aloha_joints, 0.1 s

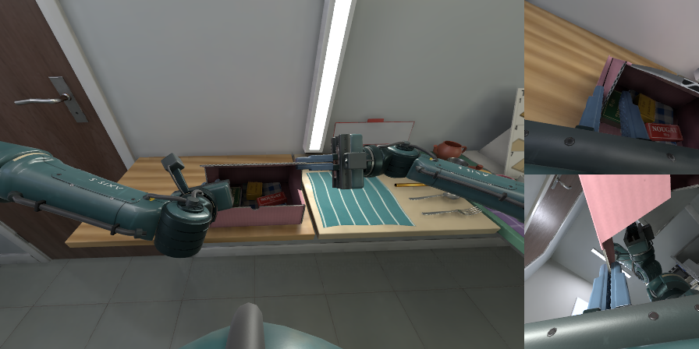R joints 71 64 -78 105 -7 49 34, 437 -109 197, 0 100 1, -61 0 -80, 2. L joints 102 31 -113 134 24 -94 123, 469 95 119, 90 2 -43, 10 -98 15, 22. Torso joints 261. Base. Camera 116 -5 422, 79 -5 -61, -6 -100 0
[1.782, 0.536, -1.965, 2.346, 0.427, -1.635, 2.140, 0.20, 1.243, 1.112, -1.354, 1.839, -0.119, 0.860, 0.596, 0.02, 0.261, 0.000, 0.000, 0.000]

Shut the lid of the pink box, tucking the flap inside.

[1.791, 0.530, -1.933, 2.408, 0.460, -1.701, 2.152, 0.20, 1.246, 1.111, -1.356, 1.838, -0.123, 0.859, 0.600, 0.03, 0.261, 0.000, 0.000, 0.000]
